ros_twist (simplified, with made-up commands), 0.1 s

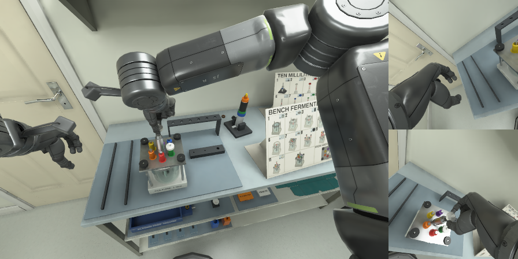R 448 13 1092, 0 0 -100, 98 -18 0, 11, tips 15 29 124, 15 65 125, 7 45 63, -10 42 56, -22 42 51. L 415 254 1055, 0 0 -100, -100 -8 -1, 40, tips 15 -19 124, 24 -74 126, 6 -74 125, -10 -40 66, -21 -39 59. Base. Head -13 41. Camera 88 -16 1405, 71 -16 -68, -22 -98 1

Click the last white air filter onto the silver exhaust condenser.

right_twist: {linear: {x: 0.000, y: 0.000, z: 0.000}, angular: {x: 0.00, y: 0.00, z: 0.00}}
right_gripper: {position: 0.000}
right_thumb: {thumb_x: 0.000, thumb_y: 0.000, thumb_z: 0.000}
right_index: {index_x: 0.000, index_y: 0.000, index_z: 0.000}
right_middle: {middle_x: 0.000, middle_y: 0.000, middle_z: 0.000}
right_ring: {ring_x: 0.000, ring_y: 0.000, ring_z: 0.000}
right_little: {little_x: 0.000, little_y: 0.000, little_z: 0.000}
left_twist: {linear: {x: 0.000, y: 0.000, z: 0.000}, angular: {x: 0.00, y: 0.00, z: 0.00}}
left_gripper: {position: 0.040}
left_thumb: {thumb_x: 0.000, thumb_y: 0.000, thumb_z: 0.000}
left_index: {index_x: 0.000, index_y: 0.000, index_z: 0.000}
left_middle: {middle_x: 0.000, middle_y: 0.000, middle_z: 0.000}
left_ring: {ring_x: 0.000, ring_y: 0.000, ring_z: 0.000}
left_little: {little_x: 0.000, little_y: 0.000, little_z: 0.000}
cmd_vel: {linear: {x: 0.000, y: 0.000}, angular: {z: 0.00}}
head: {pan: 0.00, tilt: 0.00}
